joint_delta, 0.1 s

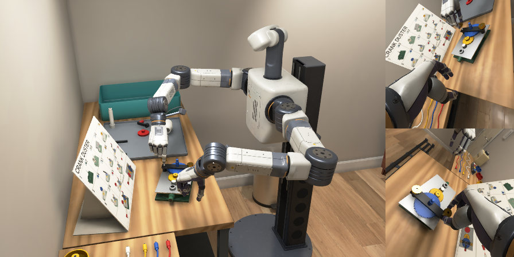R joints 94 14 -94 81 106 -52 -19, 549 105 104, 0 0 -100, 14 99 0, 11, tips 15 28 124, 15 63 125, 7 45 62, -10 43 56, -22 42 51. L joints 83 85 -76 99 113 -67 -39, 489 411 132, 0 0 -100, -64 77 0, 40, tips 15 -20 124, 23 -75 125, 6 -75 125, -10 -41 65, -22 -39 59. Torso joints 607. Base. Camera 677 1453 926, -16 -88 -45, -98 20 -2

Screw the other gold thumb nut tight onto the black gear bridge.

R493500500498498504497489t501512497i501488497m500499501r500499500l501500500 L500500500500500500500501t500500500i500500500m500500500r500500500l500500499 B500500500
